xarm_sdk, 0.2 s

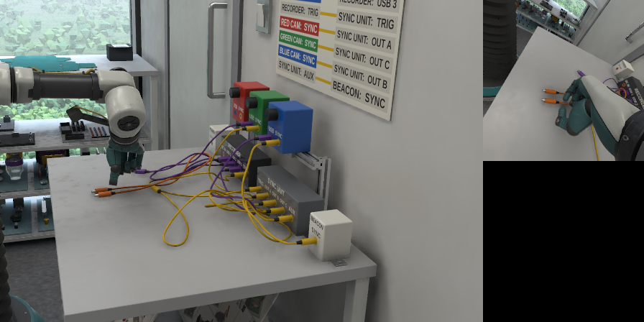R 354 -509 36, -13 4 -99, 44 90 -2, 6, tips 17 32 106, 18 63 108, 6 43 74, -10 40 66, -22 39 60. Base. Camera -37 -1670 494, 50 81 -31, 85 -52 3
arm.set_servo_cartesian([353.8, -508.9, 35.8, -178.8, -7.8, 153.5])
arm.set_gripper_position(56)
arm.move_thumb(17.3, 31.5, 106.0)
arm.move_index(17.9, 62.6, 108.0)
arm.move_middle(6.4, 43.1, 73.8)
arm.move_ring(-9.8, 39.9, 66.2)
arm.move_little(-21.5, 39.0, 59.5)
base.move(0.0, 0.0, 0.0)

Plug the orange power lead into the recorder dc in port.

arm.set_servo_cartesian([348.0, -505.3, 28.9, -179.9, -7.3, 157.2])
arm.set_gripper_position(58)
arm.move_thumb(18.1, 32.0, 106.7)
arm.move_middle(6.4, 43.2, 73.9)
arm.move_ring(-9.8, 39.9, 66.3)
arm.move_little(-20.6, 38.8, 59.4)
base.move(0.1, -0.2, 0.0)
